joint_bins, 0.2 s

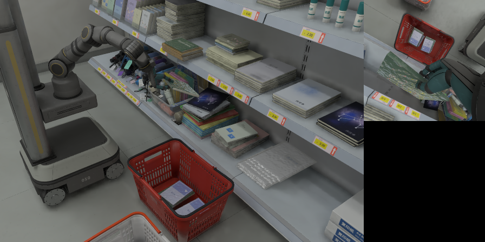R joints 44 45 -50 59 -117 -76 -70, 362 -523 710, 89 -30 -34, -32 11 -94, 5, tips 14 29 105, 22 45 105, 4 49 105. Torso joints 160. Base. Camera -332 -1598 1378, 48 68 -56, 82 -58 0

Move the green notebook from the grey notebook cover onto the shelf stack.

128 128 128 128 128 128 128 0 128 128 128 128 127 127 128 128 128 128 128 128 128
